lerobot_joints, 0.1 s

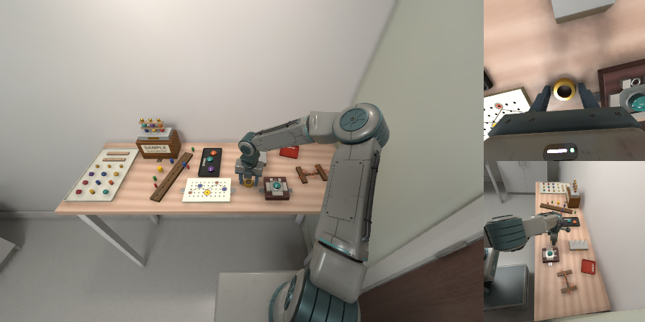R joints 27 56 58 108 -61 54 -110, 538 119 13, 0 0 -100, -16 -99 0, 55. Torso joints 533. Head 0 46. Camera 5 150 696, 70 0 -72, 0 -100 0
{"j1.pos": 27.5, "j2.pos": 56.3, "j3.pos": 58.2, "j4.pos": 107.7, "j5.pos": -60.8, "j6.pos": 53.8, "j7.pos": -109.8, "grip.pos": 50, "t1.pos": 532.9, "pan.pos": -0.1, "tilt.pos": 45.7}

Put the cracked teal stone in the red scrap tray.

{"j1.pos": 27.6, "j2.pos": 56.0, "j3.pos": 58.4, "j4.pos": 107.9, "j5.pos": -60.6, "j6.pos": 53.8, "j7.pos": -109.8, "grip.pos": 50, "t1.pos": 533.0, "pan.pos": -0.2, "tilt.pos": 45.7}
